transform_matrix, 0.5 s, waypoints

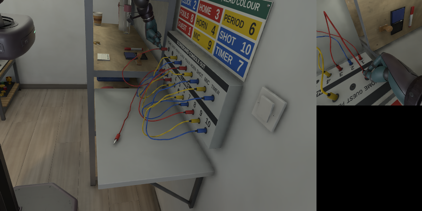R 691 296 283, 63 -52 -57, -4 72 -70, 0, tips 22 42 124, 17 50 125, 6 44 70, -10 41 62, -22 40 56. Base. Camera 351 -807 607, 28 81 -51, 96 -25 13
matrix: -0.775 -0.040 0.631 0.691 -0.463 0.715 -0.523 0.296 -0.430 -0.698 -0.573 0.283; gripper: 0.000; thumb: 0.022 0.042 0.124; index: 0.017 0.050 0.125; middle: 0.006 0.044 0.070; ring: -0.010 0.041 0.062; little: -0.022 0.040 0.056
base: 0.000 0.000 0.000

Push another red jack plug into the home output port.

matrix: -0.775 -0.040 0.631 0.683 -0.465 0.712 -0.526 0.288 -0.428 -0.701 -0.570 0.274; gripper: 0.012; thumb: 0.015 0.028 0.125; index: 0.015 0.067 0.125; middle: 0.006 0.044 0.075; ring: -0.010 0.040 0.066; little: -0.021 0.039 0.059
base: 0.000 0.000 0.001
